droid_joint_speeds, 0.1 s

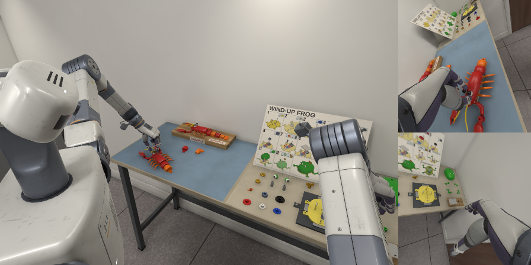R joints 93 31 -66 91 -119 94 -128, 633 -129 289, 0 0 -100, 100 0 0, 96, tips 15 -12 123, 21 106 124, 4 106 125, -13 107 122, -28 104 102. L joints 4 125 -72 94 25 45 58, 269 629 65, 1 0 -100, -91 42 0, 6, tips 15 -31 124, 15 -63 126, 6 -43 74, -10 -41 66, -21 -39 59. Torso joints 602. Base. Camera 228 -386 685, 24 85 -48, 96 -29 -3

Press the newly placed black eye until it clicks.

[0.00, 0.00, 0.00, 0.00, 0.00, 0.01, 0.01, 0.00, 0.000, 0.000, 0.000, 0.000, 0.000, 0.000, 0.000, 0.000, 0.000, 0.000, 0.000, 0.000, 0.000, 0.000, 0.000, 0.06, 0.00, -0.17, -0.07, 0.00, 0.15, -0.06, 0.93, 0.000, 0.000, 0.000, 0.000, 0.000, 0.000, 0.000, 0.000, 0.000, 0.000, 0.000, 0.000, 0.000, 0.000, 0.000, 0.000, 0.000, 0.000, 0.00]
